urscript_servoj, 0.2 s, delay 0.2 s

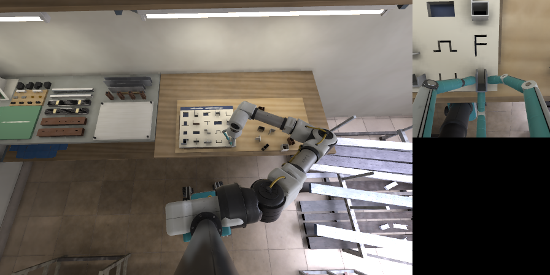R joints 61 60 -80 114 -111 82 2, 399 -223 908, 2 -1 -100, -61 -79 0, 22, tips 0 -17 200, 15 9 200, -15 9 199. Torso joints 476. Base. Camera 32 -17 1975, 36 -5 -93, -14 -99 0
servoj([1.0635, 1.0499, -1.3944, 1.9880, -1.9322, 1.4272, 0.0296])
rq_move(223)
set_thumb([0.000, -0.017, 0.200])
set_index([0.015, 0.009, 0.200])
set_middle([-0.015, 0.009, 0.199])
set_torso([0.476])
set_base([0.000, 0.000, 0.0000])

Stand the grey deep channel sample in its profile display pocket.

servoj([1.0560, 1.0470, -1.3979, 1.9820, -1.9405, 1.4186, 0.0292])
rq_move(245)
set_thumb([0.000, -0.011, 0.198])
set_index([0.008, 0.004, 0.197])
set_middle([-0.010, 0.006, 0.198])
set_base([0.000, 0.000, -0.0002])
